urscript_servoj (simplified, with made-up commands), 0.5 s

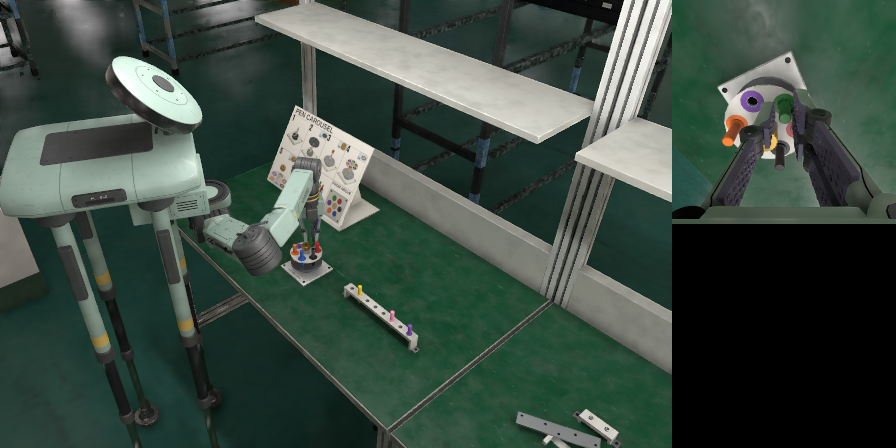R joints 80 108 -68 138 -62 90 -28, 516 -26 902, 0 0 -100, 100 -1 0, 17. Torso joints 585. Base. Camera 199 -1408 2013, 22 77 -60, 96 -28 0
servoj([1.3975, 1.8906, -1.1898, 2.4047, -1.0780, 1.5767, -0.4874])
rq_move(218)
set_torso([0.585])
set_base([0.000, 0.000, 0.0000])

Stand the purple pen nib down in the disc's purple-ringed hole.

servoj([1.4020, 1.9058, -1.1382, 2.3741, -1.0312, 1.6103, -0.5006])
set_base([0.000, 0.000, 0.0002])
